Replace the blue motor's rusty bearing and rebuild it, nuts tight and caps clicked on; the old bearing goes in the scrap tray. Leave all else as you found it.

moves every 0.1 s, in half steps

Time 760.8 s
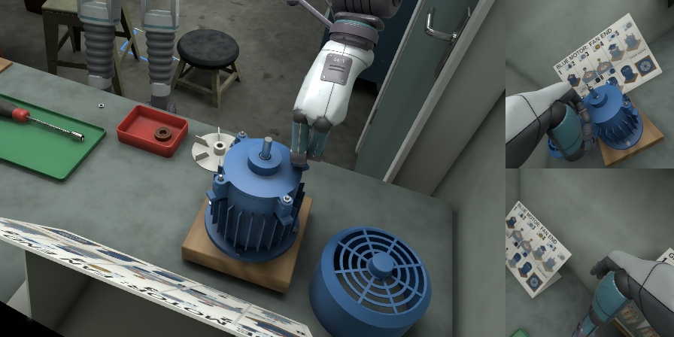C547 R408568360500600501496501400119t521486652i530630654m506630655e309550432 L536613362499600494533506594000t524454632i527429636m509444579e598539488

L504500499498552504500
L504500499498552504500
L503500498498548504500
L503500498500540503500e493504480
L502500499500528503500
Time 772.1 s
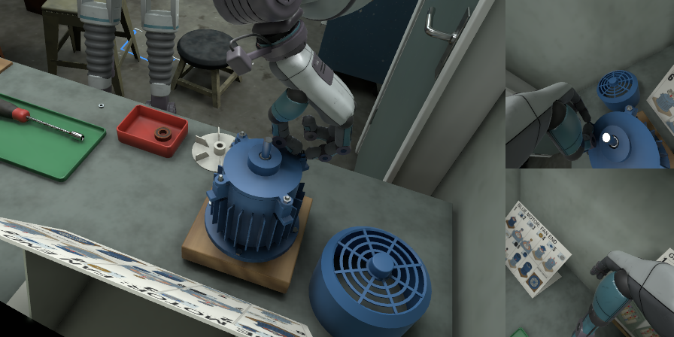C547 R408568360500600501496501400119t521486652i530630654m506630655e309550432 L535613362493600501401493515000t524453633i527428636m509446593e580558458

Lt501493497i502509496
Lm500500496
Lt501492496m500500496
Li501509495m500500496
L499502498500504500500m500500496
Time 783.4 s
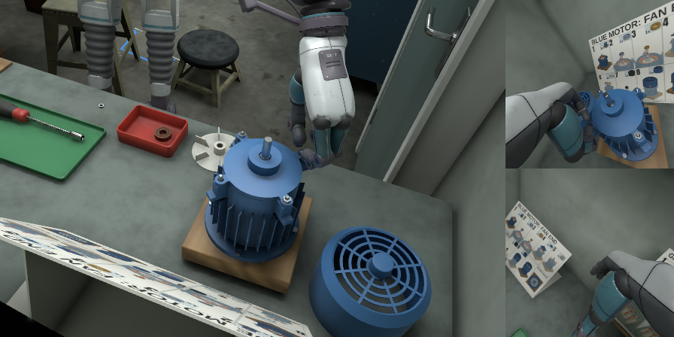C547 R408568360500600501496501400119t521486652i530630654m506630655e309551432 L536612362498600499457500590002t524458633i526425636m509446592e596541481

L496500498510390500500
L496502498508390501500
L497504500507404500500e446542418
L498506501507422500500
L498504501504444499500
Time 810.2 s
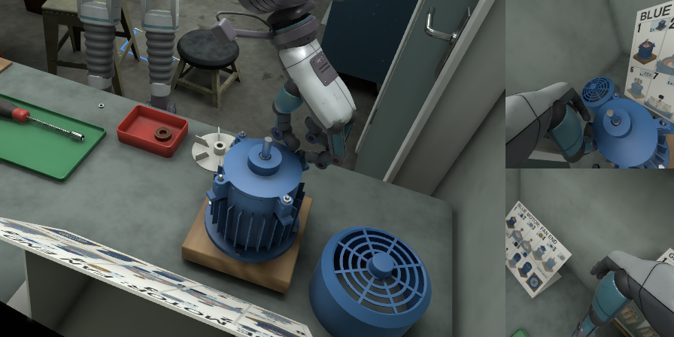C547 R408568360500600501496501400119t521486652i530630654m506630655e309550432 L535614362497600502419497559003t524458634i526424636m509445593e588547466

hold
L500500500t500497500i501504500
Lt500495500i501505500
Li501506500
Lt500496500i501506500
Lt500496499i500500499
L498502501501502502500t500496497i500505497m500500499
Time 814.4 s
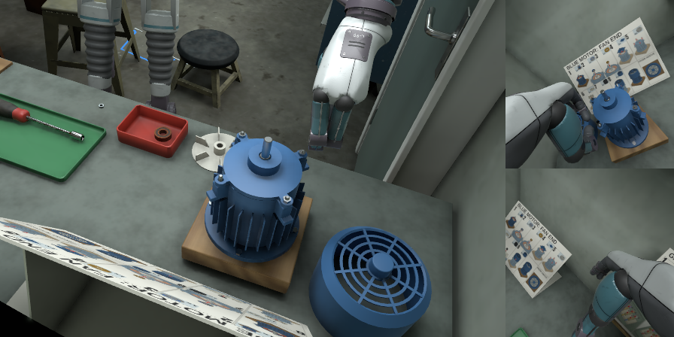C547 R408568360500600501496501400119t521486652i530630654m506630655e309551432 L540605363499600494523506597002t525458633i527425635m509446592e600532491

hold
hold
hold
L497504500501486502500
L496506498503470500500
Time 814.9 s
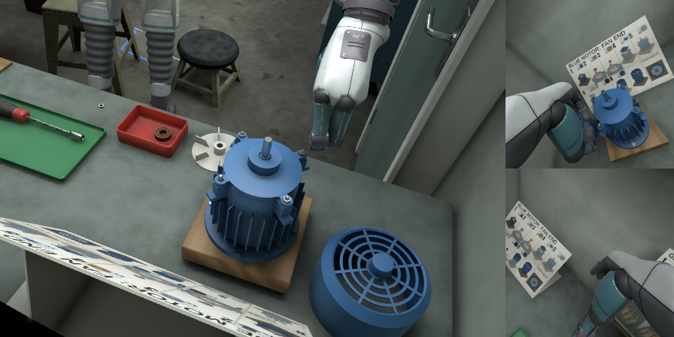C547 R408568360500600501496501400119t521486652i530630654m506630655e309550432 L540605363498600495516505599002t525458633i527425635m509446592e600532490

L493510497504454499500
L492510499506440501500
L489512498506430501500
L488514497504424499500e477526440
L489516495506422498500e470532431
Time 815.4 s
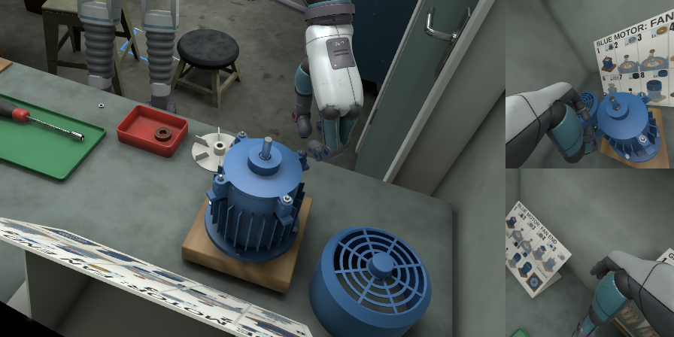C547 R408568360500600501496501400119t521486652i530630654m506630655e309551432 L537609362498600499456500590002t525458633i527425635m509446592e597537481

L489512495507424500500e466536429
L489514498507436500500
L493514500506450498500
L496516501505468496500
L497520500503486498500
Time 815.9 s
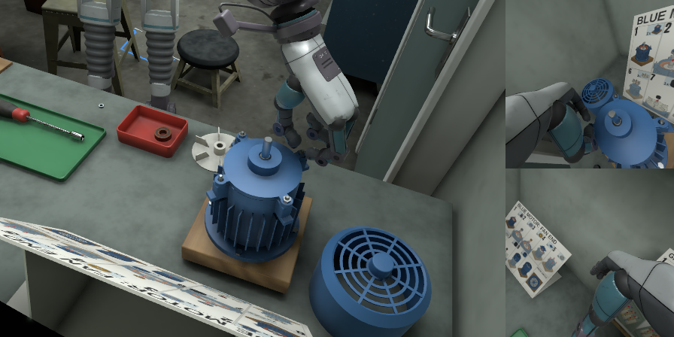C547 R408568360500600501496501400119t521486652i530630654m506630655e309550432 L535612362496600502421496561002t525458633i527425635m509446592e589545467

L500514500502496499500
hold
hold
L498502501
hold
hold
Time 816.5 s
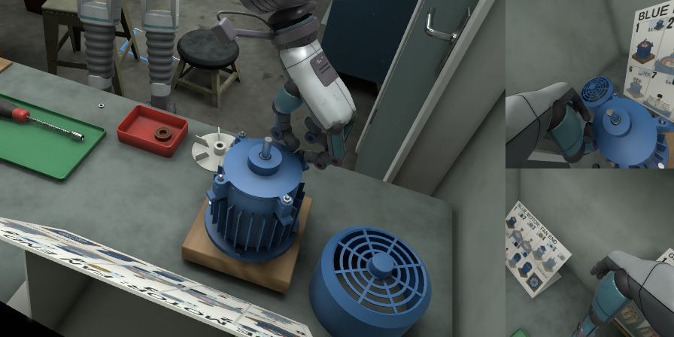C547 R408568360500600501496501400119t521486652i530630654m506630655e309550432 L535614362497600502420496560002t525458633i527425635m509446592e588546466

hold
Lt499497500i500504500
Lt500496500i501505500
Lt500496500i501505500
Lt500496500i500501500
hold
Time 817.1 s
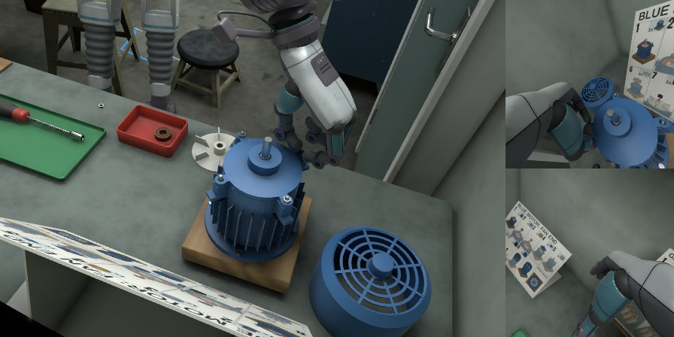C547 R408568360500600501496501400119t521486652i530630654m506630655e309550432 L535614362497600502420496560000t524454633i527429636m509446592e589546466

Lt500501500
L501502502499504498500t501493496i502510495m500500499
L501502502499512498500t503483490i504519489m500500496
L501500502499532498500t504475484i506525483
L500500500498552497500m500500496
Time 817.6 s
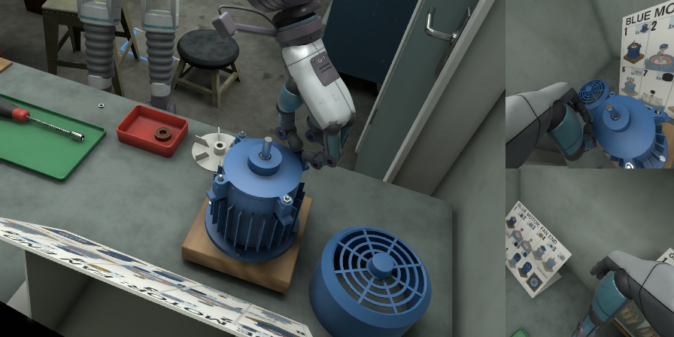C547 R408568360500600501496501400119t521486652i530630654m506630655e309550432 L536614362499600502431497573000t525454633i527429636m509446589e590545469

L501502502496560498500i506526483m500500496
L500502500494562499500m500500496
L500502500494554499500i506526482m500500496e520472542
L500502500496540501500m500500496
L498502501498522501500
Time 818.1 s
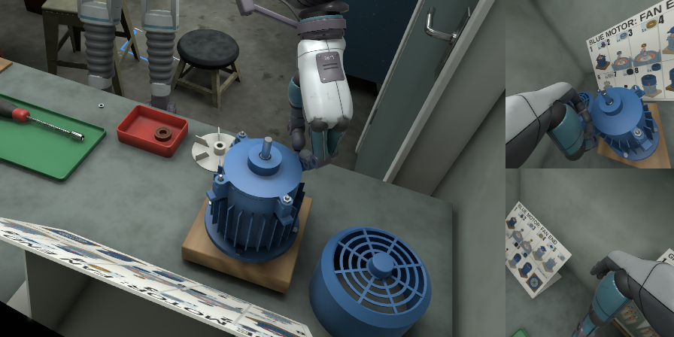C547 R408568360500600501496501400119t521486652i530630654m506630655e309550432 L536613362500600498471502596000t527454634i527429636m509446582e596539480

Lm500500496
L497502500500502500500
hold
Lt500480488i504521487m500499499
Lt500493496i502508496m500500501
Lt500501500i499500500
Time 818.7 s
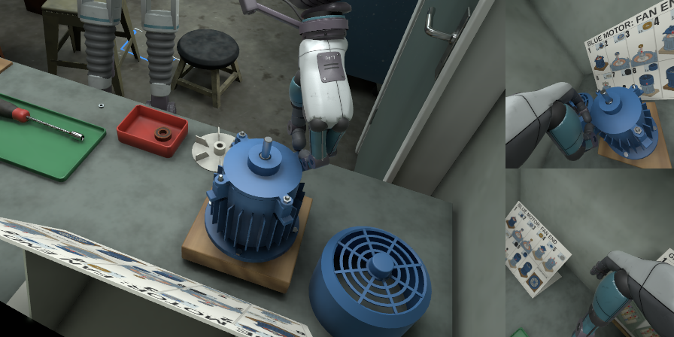C547 R408568360500600501496501400119t521486652i530630654m506630655e309550432 L536613362500600498472502596000t527454634i528429636m509445580e596539481

Li499499500
Lt500501500
Lt501502500i500498500
Lt500504500i499496500
L500502500i499495500
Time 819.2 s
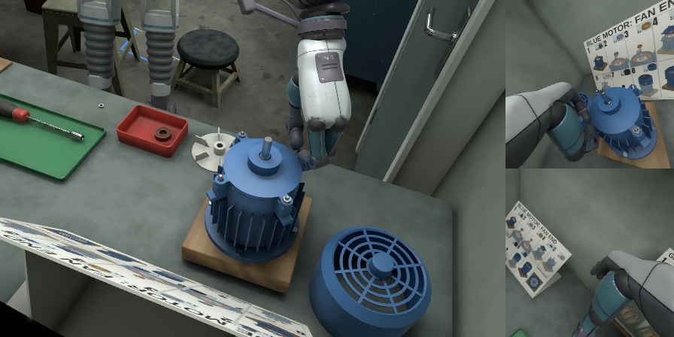C547 R408568360500600501496501400119t521486652i530630654m506630655e309550432 L536614362500600498472502596001t527457634i527426636m509445580e596539481

Li499495501
hold
Li500501500m500500503
Lt498500500m500500507
L500498500i500502499m500500508
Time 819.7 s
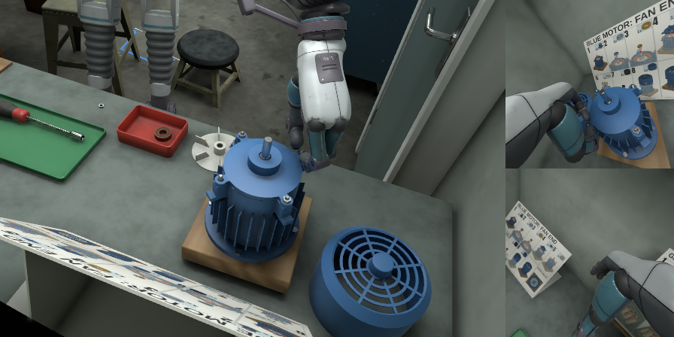C547 R408568360500600501496501400119t521486652i530630654m506630655e309550432 L536614362500600498472502596003t526458634i526424636m509446585e596539481

L502484503i500501499m500500508
L507468507t499500500m500500506
L514458512
L514462517
L508476511
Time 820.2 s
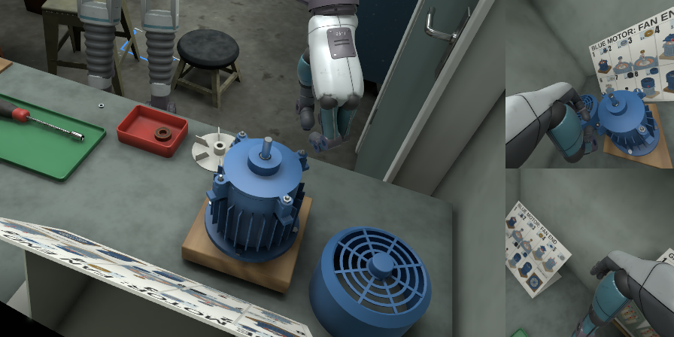C547 R408568360500600501496501400119t521486652i530630654m506630655e309550432 L538605365501600498472502596003t525458634i526425636m509446592e598535484

hold
hold
hold
hold
hold
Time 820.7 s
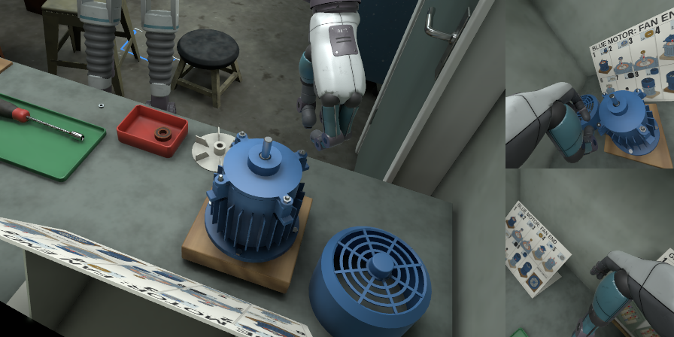C547 R408568360500600501496501400119t521486652i530630654m506630655e309550432 L538605365501600498472502596003t525458634i526425636m509446592e598535485

L501500502
hold
hold
hold
L486490508500506500500t500501500
L467482519500512500500
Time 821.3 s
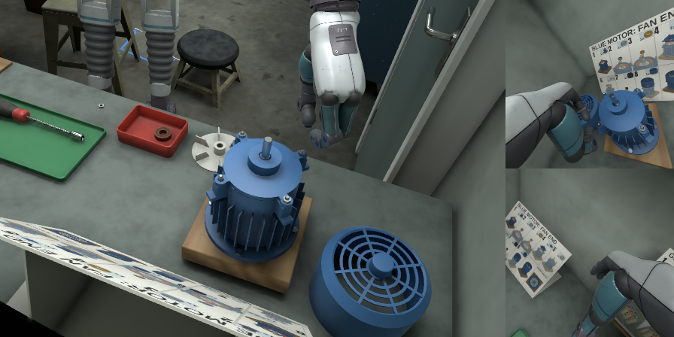C547 R408568360500600501496501400119t521486652i530630654m506630655e309550432 L537604366500600498474502596003t525459634i526425636m509446592e598535485

L442490537500520500500
L422506549500528500500
L413518553500534500500
L411524554501540502500
L412530556501544502500
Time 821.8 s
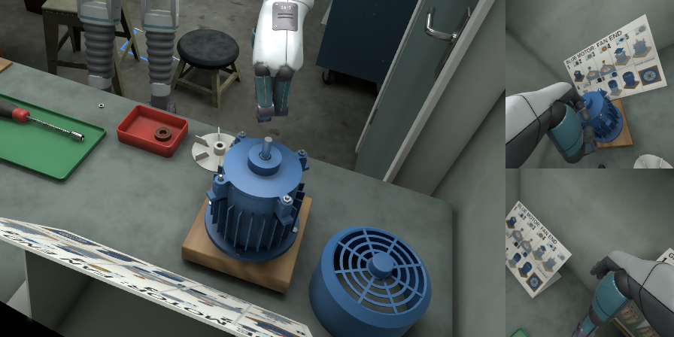C547 R408568360500600501496501400119t521486652i530630654m506630655e309550432 L517606378501600498501502600004t525459634i526425636m509446592e599535487

L414532555501548502500e496506495
L413534553501550502500e496506488
L411536554501552502500
L411538554504554502500
L413538553504556502500
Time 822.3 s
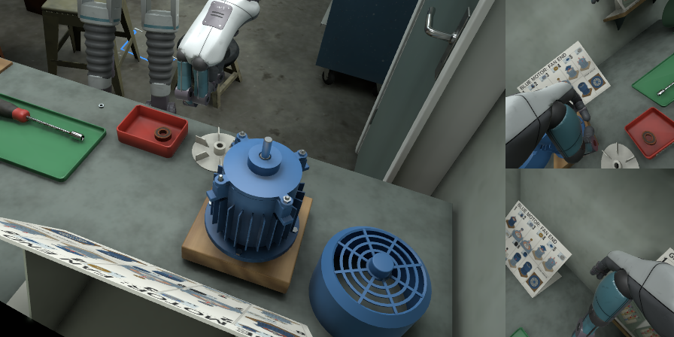C547 R408568360500600501496501400119t521486652i530630654m506630655e309551432 L493615393500600499546501589004t525459634i526425636m509446592e597539483

L414540552501556502500
L414542552501554502500
L413544550501554502500
L413546550501554502500e470530448
L414546552501552502500e465530444
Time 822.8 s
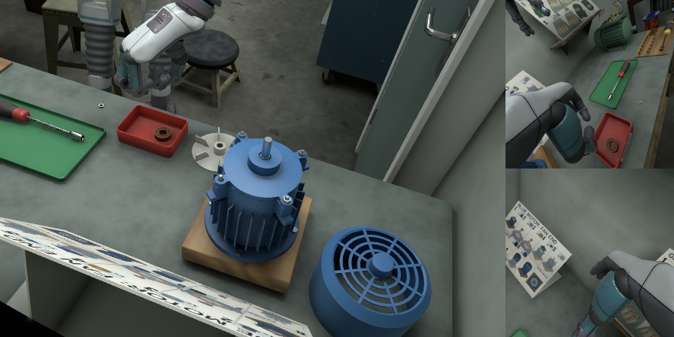C547 R408568360500600501496501400119t521486652i530630654m506630655e309550432 L470627408500600499584500555004t525459634i526425636m509446592e591547472

L416546551501548502500e461536442
L419552551503544500500
L419554548503542500500
L424554545501536502500
L433556541500530500500
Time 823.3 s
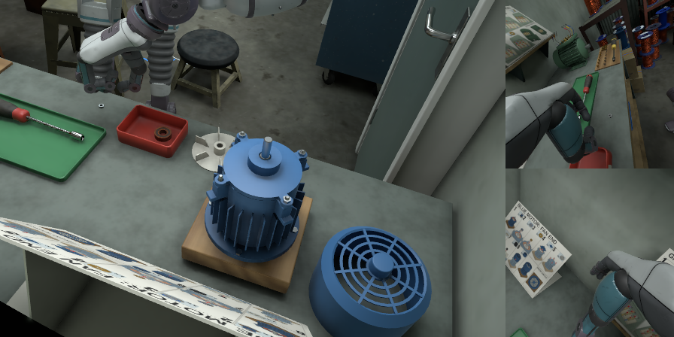C547 R408568360500600501496501400119t521486652i530630654m506630655e309550432 L448641421500600500599500517004t525459634i526425636m509446592e579559457

L452550532500522500500
L470540519500514500500
L487524509
L497508502501502502500
hold
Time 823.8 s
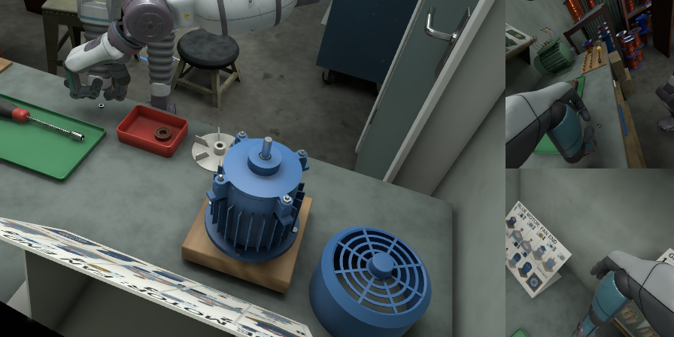C547 R408568360500600501496501400119t521486652i530630654m506630655e309550432 L441650426500600500600500505004t525459634i526425636m509446592e572566452

hold
hold
hold
hold
L496510508
L494522516e496510501
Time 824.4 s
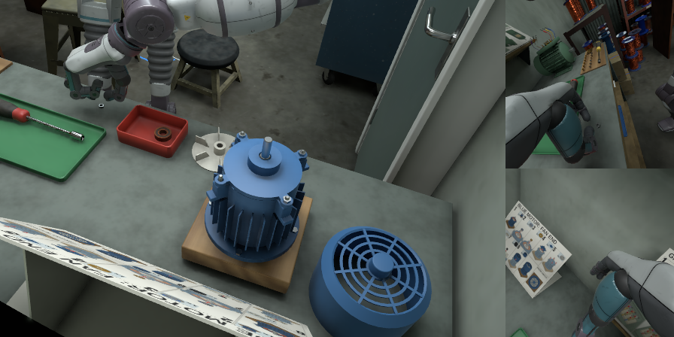C547 R408568360500600501496501400119t521486652i530630654m506630655e309550432 L440651427500600501600500505004t525459634i526425636m509446592e572566452

L493530517e494514502
L493530515e494516505
L497528510e495514504
L498520504e497510502
L500510500e498506501
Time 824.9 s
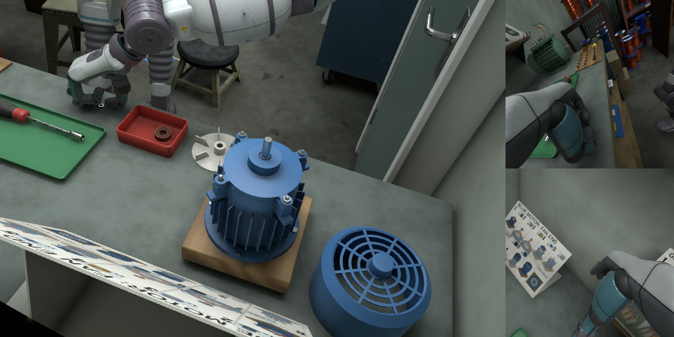C547 R408568360500600501496501400119t521486652i530630654m506630655e309550432 L439658430500600501600500505003t525459634i527425635m509446592e570570453

hold
hold
Li500499500
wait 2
Lt499496499i500504500
Lt500495500
L499500498t500495500i501505500
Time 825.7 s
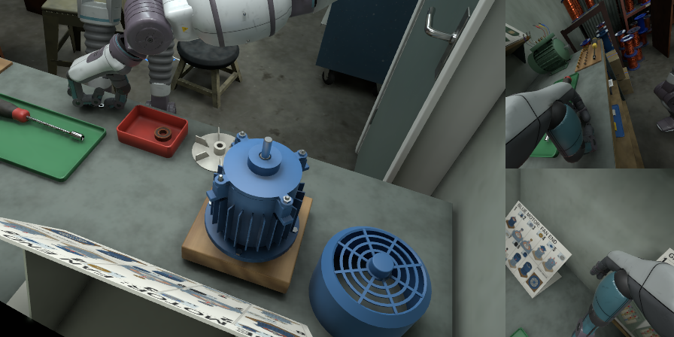C547 R408568360500600501496501400119t521486652i530630654m506630655e309550432 L439658429500600500600500505000t524456633i527427635m509446592e570570453

Lt500496500i500505500
Lt500497500i501505500
Lt500501499i500501499
Lt500498498i500502498m500500498
Lm500501496
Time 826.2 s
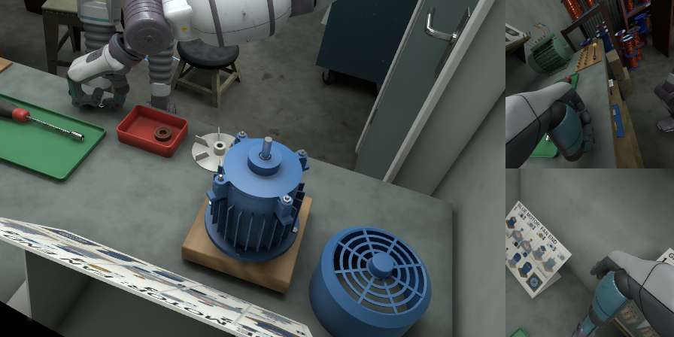C547 R408568360500600501496501400119t521486652i530630654m506630655e309550432 L439658429500600500600500505000t524455633i527430635m509446592e570570453

Lt501496499i501503499
Lm500500496
Lm500500496
Lt500497498m500500496
Lm500500496
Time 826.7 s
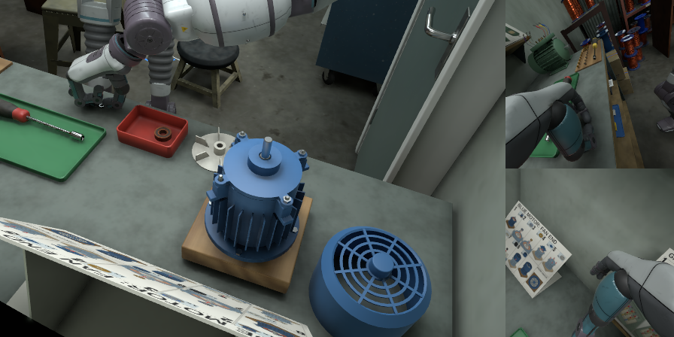C547 R408568360500600501496501400119t521486652i530630654m506630655e309550432 L439658429500600500600500505000t524455633i528430635m509446585e570570453

hold
Lm500499497
hold
hold
L500496500
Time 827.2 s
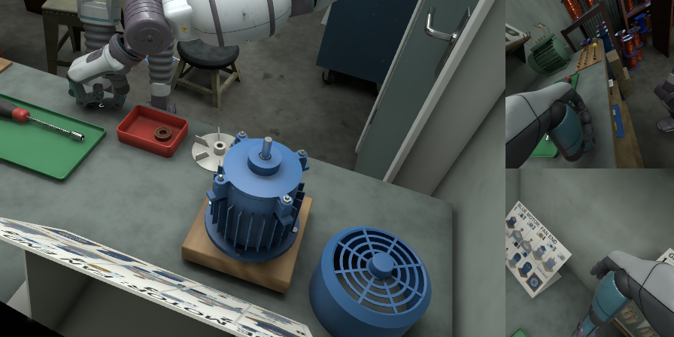C547 R408568360500600501496501400119t521486652i530630654m506630655e309550432 L439658429500600501600500505000t524455633i528430635m509445581e570570453

L500488500
L500476500
L502466499500498500500
L509448491500490500500
L518434480500480500500
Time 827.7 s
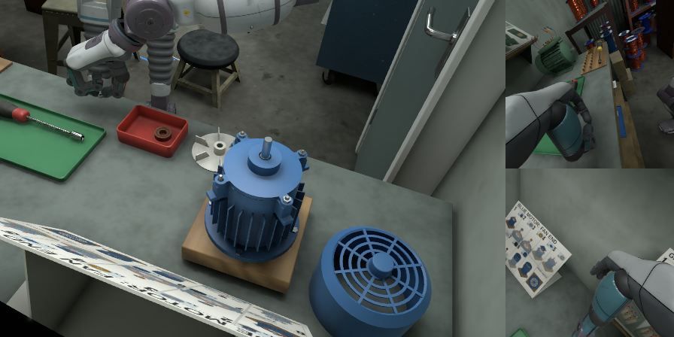C547 R408568360500600501496501400119t521486652i530630654m506630655e309550432 L440648428500600500599500510000t524455633i528430636m509445581e573567454

L532426462500470500500
L544430448500464500500e536460526
L552436438500458500500e535460529
L555444436500452500500e532468531
L557448432499448498500
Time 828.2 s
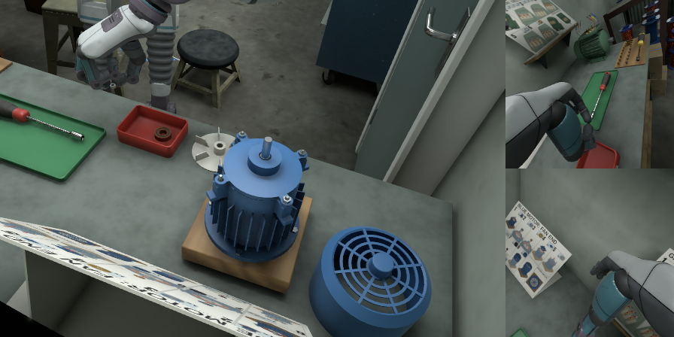C547 R408568360500600501496501400119t521486652i530630654m506630655e309550432 L453630413500600501588500547000t524455633i528430636m509445581e582557461

L559452431499448498500
L559454428499444498500
L561458427499442498500
L559460428499442498500
L562464428499440498500
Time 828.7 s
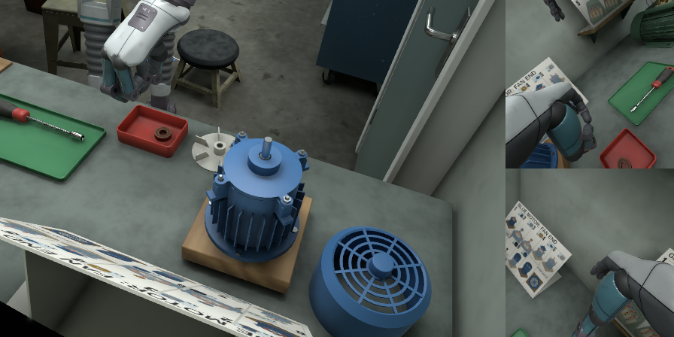C547 R408568360500600501496501400119t521486652i530630654m506630655e309550432 L470618393499600501552499586000t524455633i528430636m509445581e587553466

L562466426499440498500e499492496
L564468424498440497500t502497499m500499499e495492486
L564470424498442497500
L562474426499444498500
L563474423499446498500
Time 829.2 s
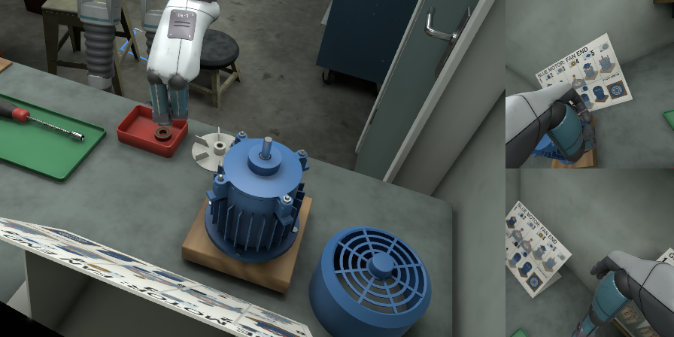C547 R408568360500600501496501400119t521486652i530630654m506630655e309550432 L487610373499600500499500600000t525455633i528430635m509444580e585552464

L563478423500448497500
L565484423499452496500
L563486423499458496500e481498467
L556494430500466497500
L548504441500474497500
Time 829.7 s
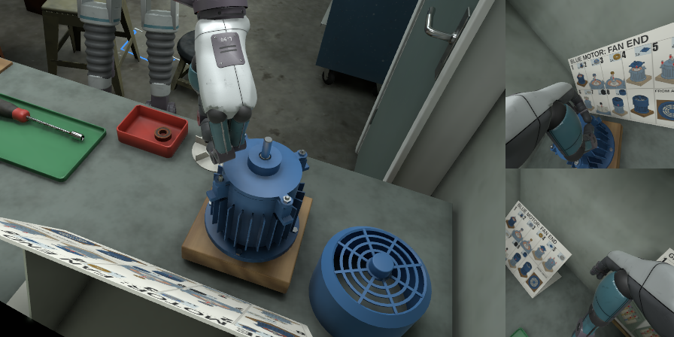C547 R408568360500600501496501400119t521486652i530630654m506630655e309550432 L504606353499600501461499592000t525455633i528430635m509444580e581552456

L532516459499482498500
L520520476499488498500
L509516489
hold
L498502501499500498500
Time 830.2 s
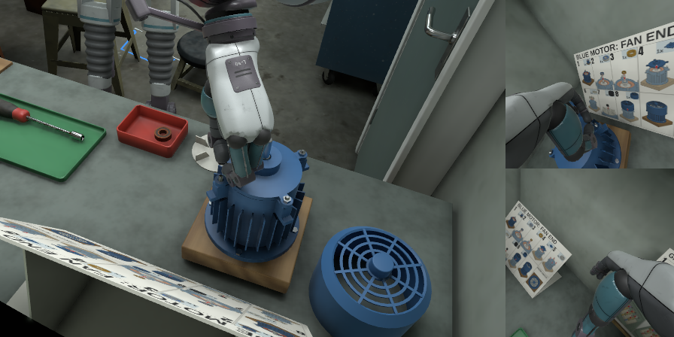C547 R408568360500600501496501400119t521486652i530630654m506630655e309550432 L508609348500600500454499589000t525455633i528430635m509444580e578554454

hold
hold
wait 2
L495502494
L490504490
L490506490
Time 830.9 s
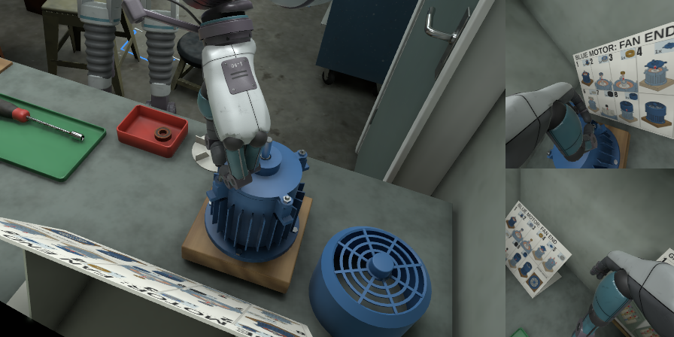C547 R408568360500600501496501400119t521486652i530630654m506630655e309550432 L506610347500600500454500589000t525455633i528430635m509444580e577554452

L495508494
L498506497
hold
hold
hold
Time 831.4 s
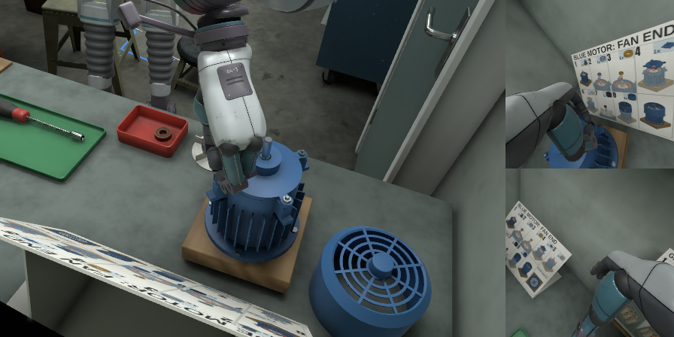C547 R408568360500600501496501400119t521486652i530630654m506630655e309550432 L506611346500600500454500589000t525455633i528430635m509444580e576555452

hold
L500502500
Lt500497499i500504498
L500504500
L499504498
hold
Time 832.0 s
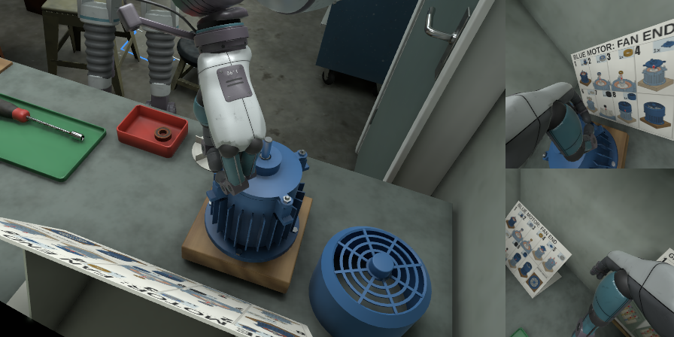C547 R408568360500600501496501400119t521486652i530630654m506630655e309550432 L506611346500600500454500589000t525455634i527430635m509444580e576555452

L502502499
hold
L504502502
L501500504
L498500504
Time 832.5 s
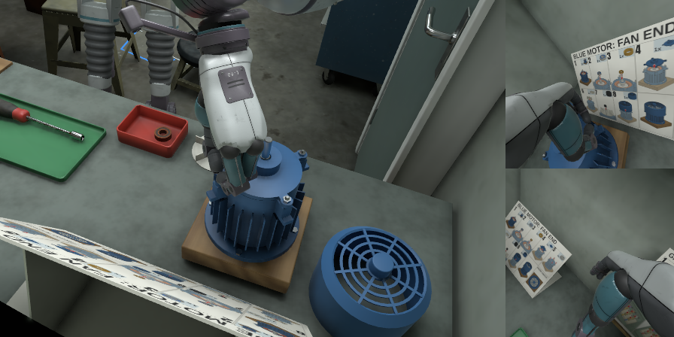C547 R408568360500600501496501400119t521486652i530630654m506630655e309550432 L506612346500600500454500589000t525455634i527431635m509444580e576556452

hold
L496502501
L494502499
L496502498
L499502498
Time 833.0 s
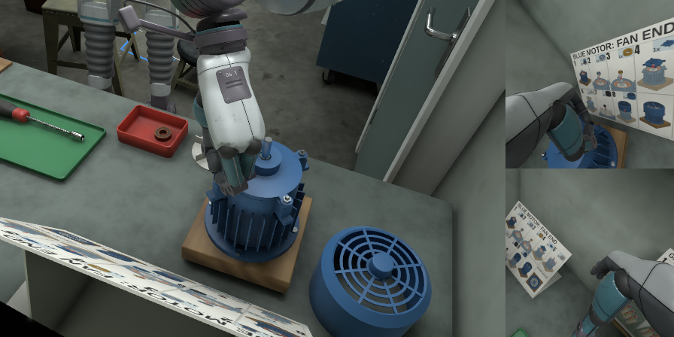C547 R408568360500600501496501400119t521486652i530630654m506630655e309550432 L505612346500600500454500589000t525455634i527430635m509444580e576556452

L500502497
L503502498
L503502500
L504502502
L502500503
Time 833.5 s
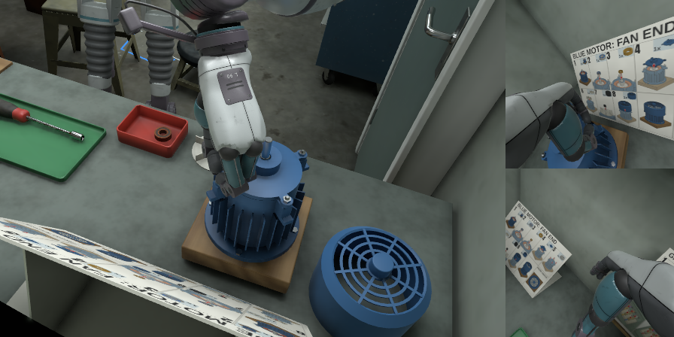C547 R408568360500600501496501400119t521486652i530630654m506630655e309550432 L506612346500600500454500589000t525455634i527431635m509444580e576556452

L498500504
L497500502
L496502501t500496498
L494502499
hold
L496502498
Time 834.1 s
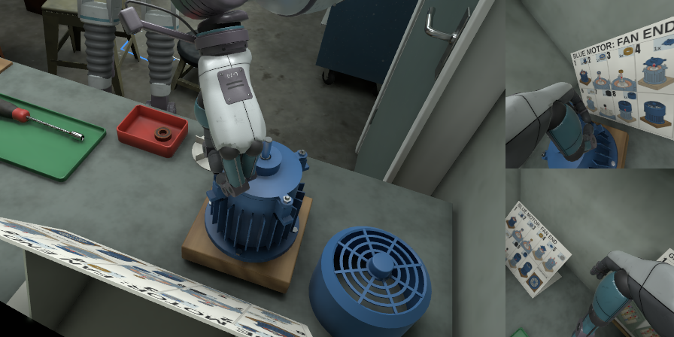C547 R408568360500600501496501400119t521486652i530630654m506630655e309550432 L506612346500600500454500589000t524455634i527430635m509444580e576556452

L498504497
L499504498
hold
hold
L498504501
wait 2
L498504501500508500500
L498504501501520502500e513486511
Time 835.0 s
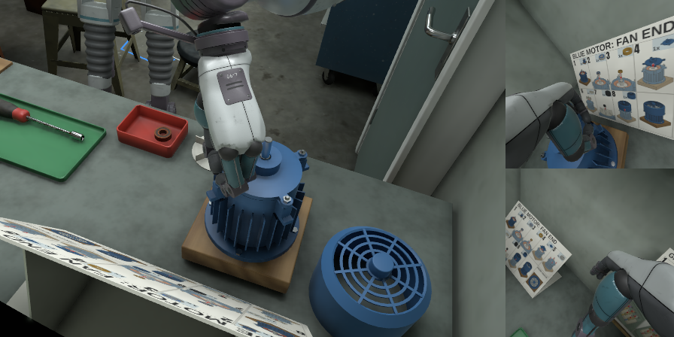C547 R408568360500600501496501400119t521486652i530630654m506630655e309550432 L506612346500600500456500590000t524455633i527430635m509444580e577556452

L498504501506548501500
L499504498508576501500
L499504498507584503500
L502502499505580504500e521474519
L500502497504576502500e514468505
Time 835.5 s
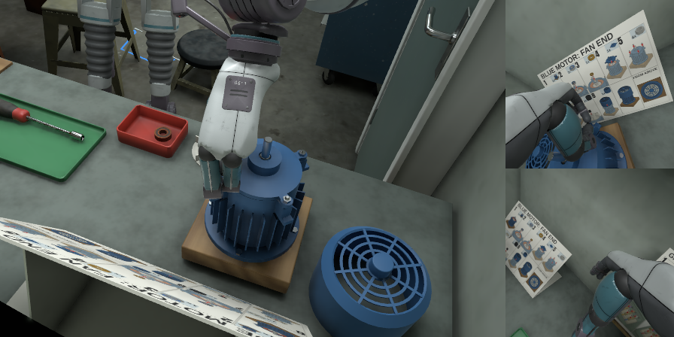C547 R408568360500600501496501400119t521486652i530630654m506630655e309550432 L506613346502600505517494598000t524454633i527429635m509444580e582550458

L500502497504570502500
L500502497503566500500
L499500498503552500500
L500500497501528502500
hold
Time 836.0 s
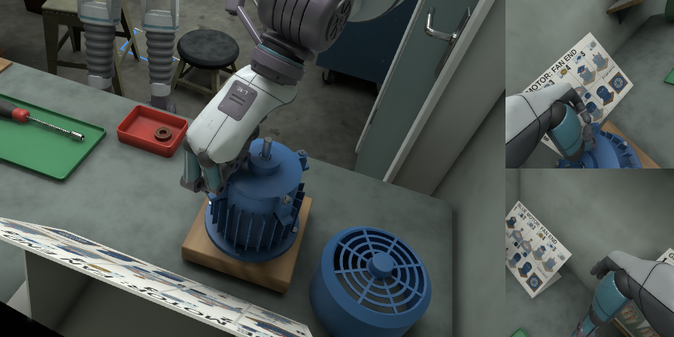C547 R408568360500600501496501400119t521486652i530630654m506630655e309551432 L505613346505600506562492578000t524455634i527430635m509444580e582547456

hold
Lt501497499i501503499
L500502500t500499500i500501500
Lt500501500i500499500
hold
Lt500501500i500498500
Lt500502500
Lt500503500i499497500
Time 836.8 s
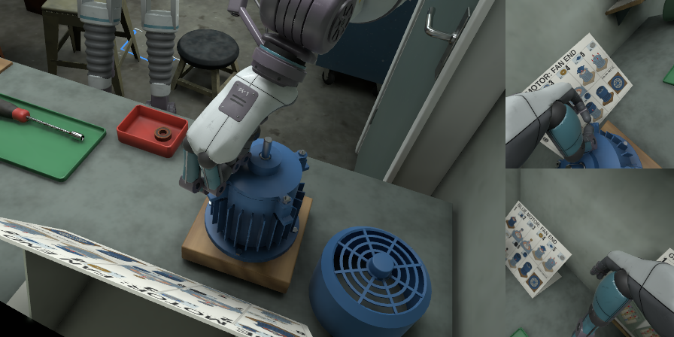C547 R408568360500600501496501400119t521486652i530630654m506630655e309550432 L505613346505600506563492578000t525457634i527429635m509444580e582547456

Lt500503500
Lt500503500
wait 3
Lt499502500
hold
L503500500500498500500
L503496500500494500500t499502501
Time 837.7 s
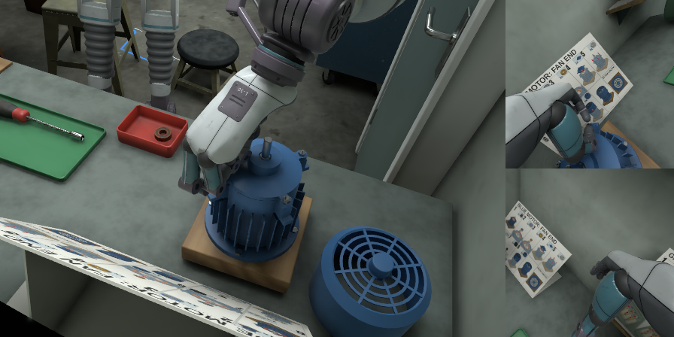C547 R408568360500600501496501400119t521486652i530630654m506630655e309550432 L505613346505600506561492578003t525459633i527426635m509444580e582547456

L503494500498486501500
L501492502498464501500
L501494504498442501500m500500501
L500496503496430501500t500498500m500501506
L500498503494424499500m500500507
